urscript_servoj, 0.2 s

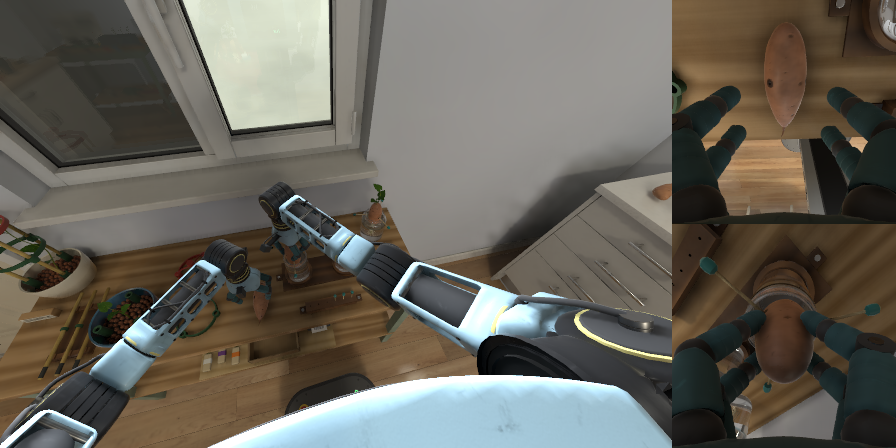R joints 45 -12 -36 52 18 -95 -6, 524 12 167, -1 0 -100, 75 67 -1, 24, tips 19 -21 131, 19 20 130, -19 21 130, -19 -21 130. L joints 28 27 -50 90 38 -88 127, 448 151 99, 2 0 -100, -10 -100 0, 66, tips 18 41 131, 19 -41 131, -19 -41 131, -19 41 131. Torso joints 833. Base. Camera 128 -19 766, 60 -17 -78, -27 -96 0
servoj([0.7781, -0.2131, -0.6336, 0.9082, 0.3061, -1.6628, -0.0989]) # right
rq_move(200) # right
set_thumb([0.019, -0.021, 0.131]) # right
set_index([0.019, 0.020, 0.130]) # right
set_middle([-0.019, 0.021, 0.130]) # right
set_ring([-0.019, -0.021, 0.130]) # right
servoj([0.4919, 0.4797, -0.8713, 1.5675, 0.6611, -1.5443, 2.2152]) # left
rq_move(104) # left
set_thumb([0.018, 0.041, 0.131]) # left
set_index([0.019, -0.041, 0.131]) # left
set_middle([-0.019, -0.041, 0.131]) # left
set_ring([-0.019, 0.041, 0.131]) # left
set_torso([0.833])
set_base([0.000, 0.000, 0.0000])

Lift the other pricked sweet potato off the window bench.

servoj([0.7757, -0.2105, -0.6330, 0.9141, 0.3066, -1.6652, -0.0994]) # right
rq_move(234) # right
set_thumb([0.018, 0.006, 0.119]) # right
set_index([0.022, -0.017, 0.108]) # right
set_middle([-0.016, -0.016, 0.108]) # right
set_ring([-0.016, 0.018, 0.107]) # right
rq_move(106) # left
